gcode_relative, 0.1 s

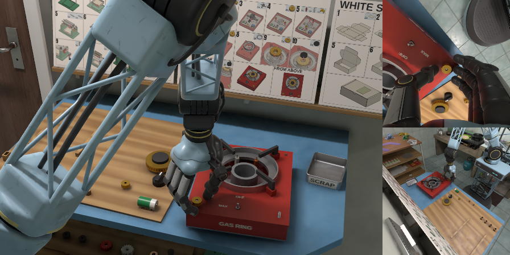R 561 -134 89, 0 1 -100, -76 65 1, 33, tips 0 -29 176, 30 24 178, 0 27 178, -30 25 178. Camera -262 -446 857, 78 31 -55, 37 -93 0

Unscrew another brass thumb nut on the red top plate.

G91 G1 X-0.3 Y-0.3 Z0.2 A-0.1 B0.2 C-10.9 S33.2
M100 (ring) 0.0 1.0 -0.1
